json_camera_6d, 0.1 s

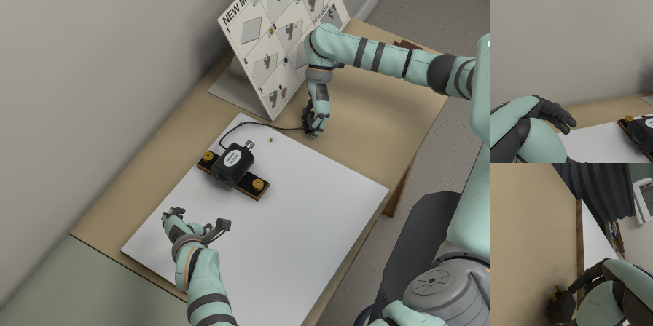R 154 -91 1683, -36 62 70, 26 79 -56, 29, tips 13 11 104, 13 68 105, 5 36 62. L -100 113 1371, 34 -11 93, 88 39 -28, 50, tips 13 -8 104, 18 -70 105, 4 -71 105. Base. Camera 1336, 0 -58 -82
{"right": {"position": [0.154, -0.091, 1.683], "rotation": [0.896, 0.024, 0.444, 0.256, 0.787, -0.561], "gripper": 0.029, "thumb": [0.013, 0.011, 0.104], "index": [0.013, 0.068, 0.105], "middle": [0.005, 0.036, 0.062]}, "left": {"position": [-0.100, 0.113, 1.371], "rotation": [0.339, -0.913, -0.228, 0.876, 0.395, -0.278], "gripper": 0.050, "thumb": [0.013, -0.008, 0.104], "index": [0.018, -0.070, 0.105], "middle": [0.004, -0.071, 0.105]}, "base": [0.000, 0.000, 0.000]}

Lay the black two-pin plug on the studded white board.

{"right": {"position": [0.153, -0.090, 1.684], "rotation": [0.896, 0.024, 0.444, 0.256, 0.787, -0.561], "gripper": 0.021, "thumb": [0.013, 0.016, 0.104], "index": [0.013, 0.063, 0.105], "middle": [0.005, 0.036, 0.062]}, "left": {"position": [-0.100, 0.113, 1.372], "rotation": [0.339, -0.913, -0.227, 0.876, 0.395, -0.278], "gripper": 0.051, "thumb": [0.013, -0.008, 0.104], "index": [0.018, -0.071, 0.105], "middle": [0.004, -0.071, 0.105]}, "base": [0.000, 0.000, 0.000]}
